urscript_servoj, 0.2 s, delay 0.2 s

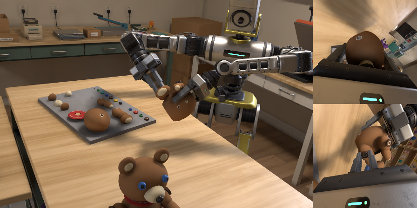R joints 95 64 -84 86 -53 69 -158, 520 -250 199, 26 69 -67, -6 71 70, 20. L joints 103 6 -103 82 -98 35 153, 529 -165 153, 42 -62 -66, 75 -16 64, 98. Torso joints 357. Base. Camera 1607 17 625, -89 -22 -40, -28 96 8
servoj([1.6565, 1.1240, -1.4616, 1.5068, -0.9231, 1.1956, -2.7659]) # right
rq_move(210) # right
servoj([1.7931, 0.0989, -1.7937, 1.4255, -1.7174, 0.6181, 2.6680]) # left
rq_move(28) # left
set_torso([0.357])
set_base([0.000, 0.000, 0.0000])

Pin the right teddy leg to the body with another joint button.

servoj([1.6631, 1.1286, -1.4550, 1.4996, -0.9173, 1.2196, -2.7723]) # right
rq_move(217) # right
servoj([1.7962, 0.0958, -1.7906, 1.4267, -1.7226, 0.6130, 2.6726]) # left
rq_move(51) # left
set_base([0.000, 0.000, 0.0002])
